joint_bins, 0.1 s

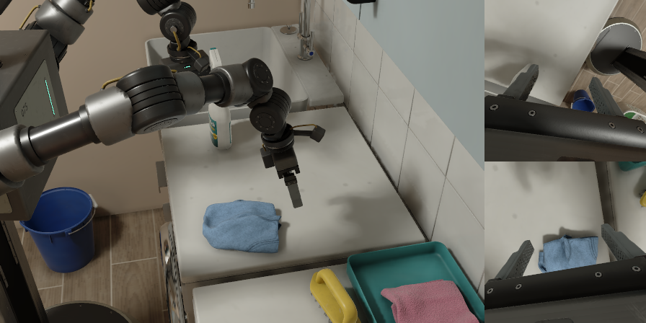R joints 112 -5 -128 61 -56 27 -27, 680 -42 138, 23 3 -97, 15 -99 0, 108. L joints 135 25 -118 123 -59 27 120, 440 167 228, 5 -5 -100, -92 -39 -3, 81. Torso joints 703. Base. Camera 612 -1078 995, -3 80 -61, 100 2 -3

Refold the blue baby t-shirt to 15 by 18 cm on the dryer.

124 127 123 119 131 133 115 250 123 122 128 120 130 125 124 181 128 128 128 128
